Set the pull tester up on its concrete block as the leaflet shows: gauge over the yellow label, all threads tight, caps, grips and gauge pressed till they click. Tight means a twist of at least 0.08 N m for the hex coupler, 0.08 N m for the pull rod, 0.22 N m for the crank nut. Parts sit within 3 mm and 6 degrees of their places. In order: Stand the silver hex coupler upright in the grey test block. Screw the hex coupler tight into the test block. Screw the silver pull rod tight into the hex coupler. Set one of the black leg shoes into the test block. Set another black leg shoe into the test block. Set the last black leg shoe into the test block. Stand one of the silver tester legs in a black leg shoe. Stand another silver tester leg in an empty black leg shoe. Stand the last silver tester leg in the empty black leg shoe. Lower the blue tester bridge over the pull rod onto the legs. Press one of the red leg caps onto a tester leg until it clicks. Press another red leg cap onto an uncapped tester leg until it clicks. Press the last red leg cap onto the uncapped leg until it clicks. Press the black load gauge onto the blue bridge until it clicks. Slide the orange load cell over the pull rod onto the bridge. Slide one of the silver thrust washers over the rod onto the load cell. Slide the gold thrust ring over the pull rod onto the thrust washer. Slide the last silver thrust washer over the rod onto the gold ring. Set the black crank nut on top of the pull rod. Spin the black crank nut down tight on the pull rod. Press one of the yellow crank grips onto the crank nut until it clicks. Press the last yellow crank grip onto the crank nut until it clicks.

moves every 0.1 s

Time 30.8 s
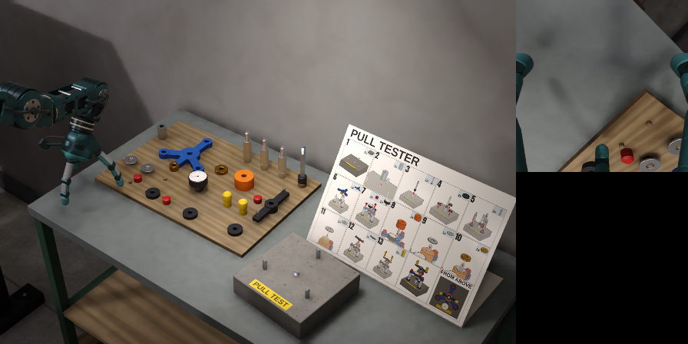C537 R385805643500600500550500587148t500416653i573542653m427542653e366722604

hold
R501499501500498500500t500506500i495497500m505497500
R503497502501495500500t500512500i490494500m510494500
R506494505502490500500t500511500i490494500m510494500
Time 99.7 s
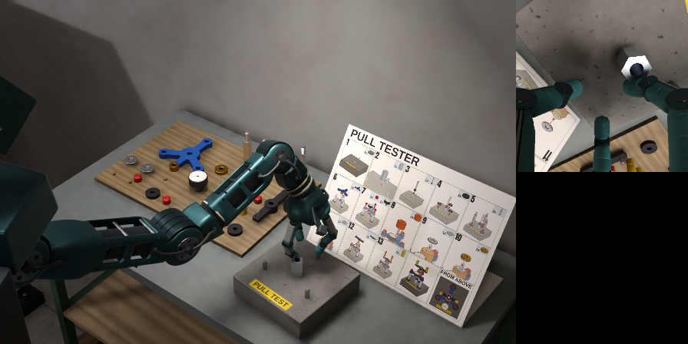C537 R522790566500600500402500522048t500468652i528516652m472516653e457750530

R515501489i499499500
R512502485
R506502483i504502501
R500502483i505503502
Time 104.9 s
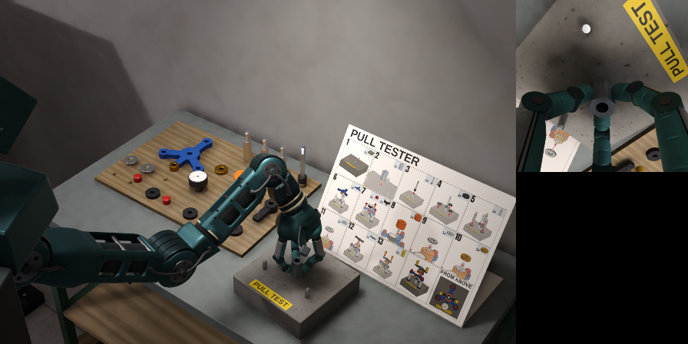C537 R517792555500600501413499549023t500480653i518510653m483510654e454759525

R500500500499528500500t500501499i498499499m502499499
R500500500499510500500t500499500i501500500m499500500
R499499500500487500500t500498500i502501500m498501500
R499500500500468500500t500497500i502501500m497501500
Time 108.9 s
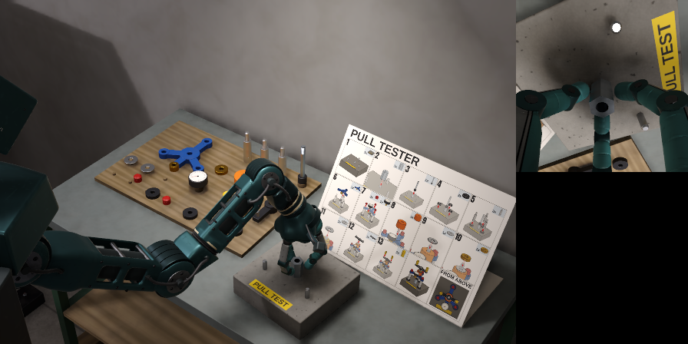C537 R517793555500600499400500508031t500476653i521512652m480512653e452765521

R500500499501473500500i497498501
Rt500506500i496498500
R500500500500512500500t500506500i495497500m505497500
R500500500500532500500t500501500i495497500m501500500
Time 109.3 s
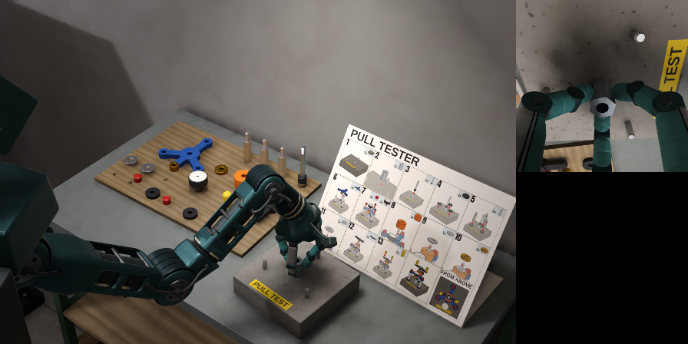C537 R517792555500600500402500482024t500481653i518511653m483510653e452766519

R500500500500547500500t500503499i498499499m502499499
R499500500500553500500t500512494i486492492m514492492
R500500500499550500500t500523488i476486484m526485483
R500500501499543500500t500520490i478487486m524486485
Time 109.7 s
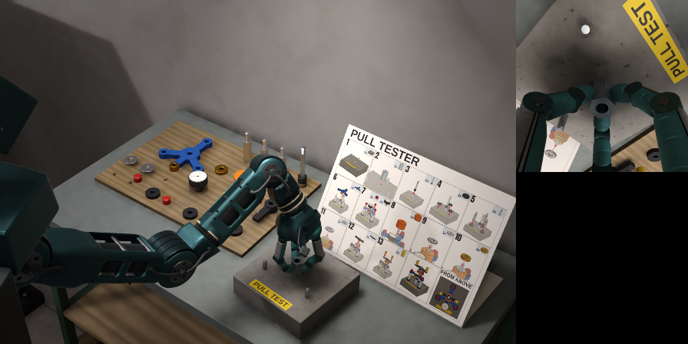C537 R517793555500600501409499542020t500482653i516509652m484509652e454759525

R500499500499527500500t500506498i493496497m507496497
R499499500500512500500t500498501i502501501m498501501
R499499500500504500500t500497501i503501501m497502501
Rt500497500i503502500m497502500
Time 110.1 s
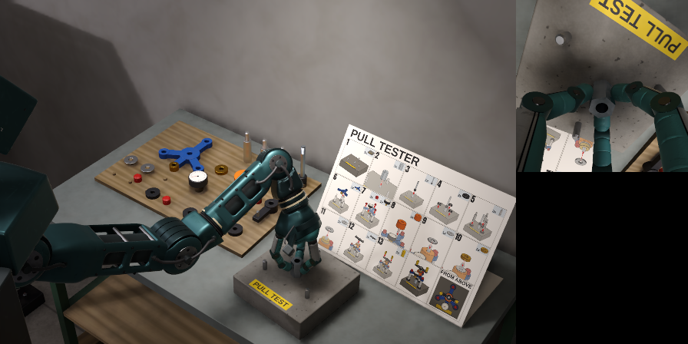C537 R517792555500600500429500570024t500480654i518510653m483510653e455754528

Rt500497500i503502500m497502500
Rt500494500i505503500m495503500
Rt500496499i503502500m497502500
Rt500498499i501501500
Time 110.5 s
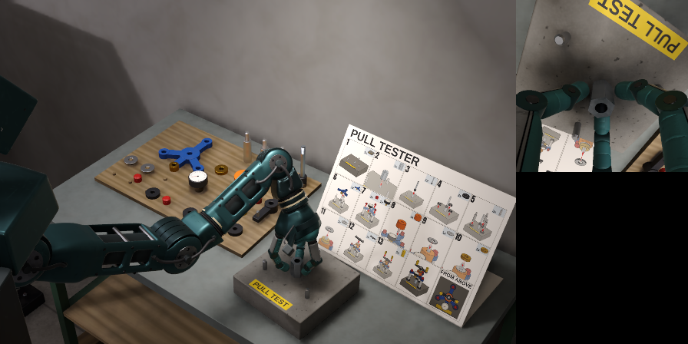C537 R517793555500600500429500570034t500475653i522513653m478512653e455754528

R501500500500497500500
R500500500500483500500
R500500500500467500500
R499500500500455500500
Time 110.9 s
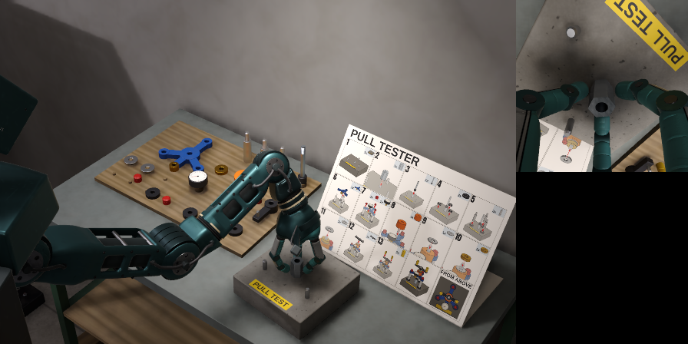C537 R517793555499600500414500551034t500475653i522513653m478513653e454758526

R500500500501449500500
R500500499501450500500
R500500499500458499500t500503500i497498500m503498500
R500500499500473499500t500506500i495497500m505497500
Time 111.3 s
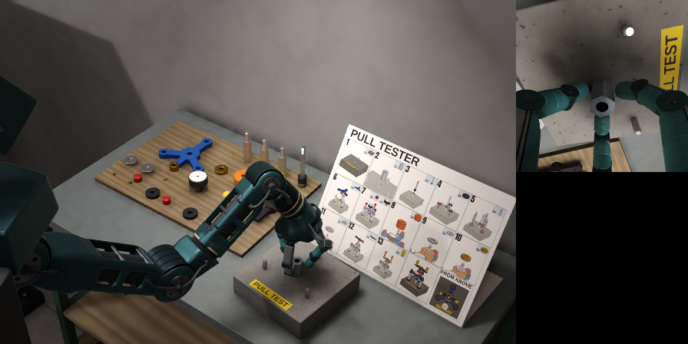C537 R517792555500600500401500485033t500475653i521512653m479512653e452766519

hold
R500500500501512500500t500506500i495497500m505497500
R500500500500532501500t500506500i495497500m505497500
R500500500500547501500t500505498i494496497m506496497
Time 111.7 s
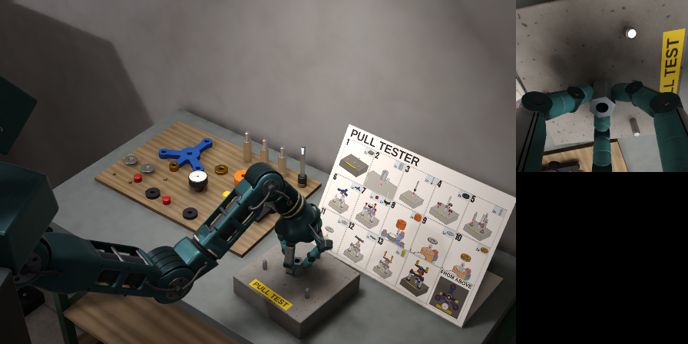C537 R517792555500600500401500488023t500480653i518510653m483510653e452765520

R500501501500553500500t500514492i482489488m519489488
R500501501499550500500t500523486i471483479m529483479
R500500501499542500500t500520489i475486483m525486483
R500499500499527500500t500506498i492495497m508495497
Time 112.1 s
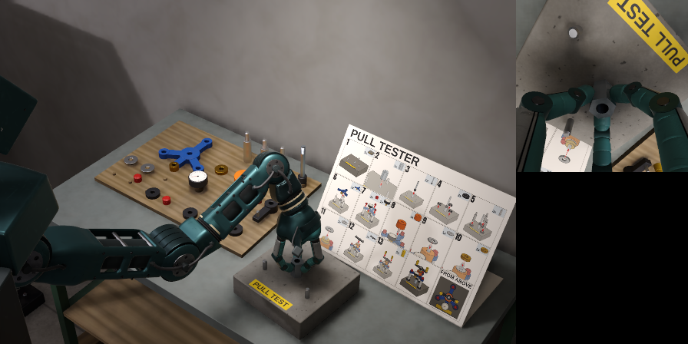C537 R517793555499600500421499561019t500483652i516509652m485509652e455756527

Rt500498501i501501501m498501501
R499499500500488500500t500497501i502501501m498501501
R499500500500468500500t500497500i502501500m497502500
R500500500500454500500t500497500i502501500m497502500
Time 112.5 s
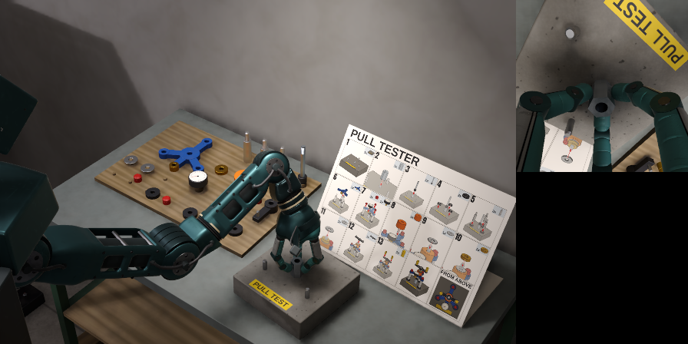C537 R517793555499600500414500552024t500479653i518510653m483510653e454758526

R500500500500448500500t500495500i505503500m495503500
R500500499500450500500t500496500i504502500
R500500499501457499500t500505499i496498499m504498499
R501500499501473499500
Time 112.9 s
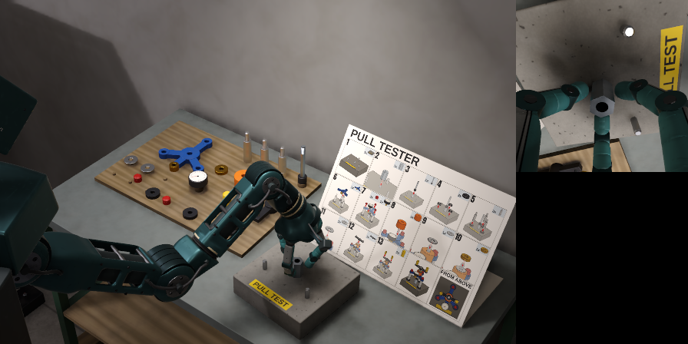C537 R517793555500600500401500485032t500476653i521512653m479512653e452766519

R500500500t500506500
R500500500500512501500t500505500i499500500m504497500
R499501500500532501500t500505498i493496497m507496497
R499501501500547500500t500515492i481489489m519489489
